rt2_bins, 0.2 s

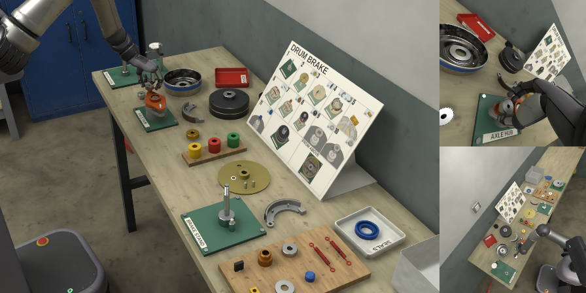R 492 -100 98, 1 0 -100, 68 -74 1, 35, tips 13 16 104, 20 63 105, 5 63 105, -8 34 55. Base. Camera -157 -1414 898, 47 66 -59, 82 -58 0

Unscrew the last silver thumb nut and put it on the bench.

0 128 128 128 128 129 44 145 128 128 128 128 128 128 128 128 128 128 128 128 128 128 128
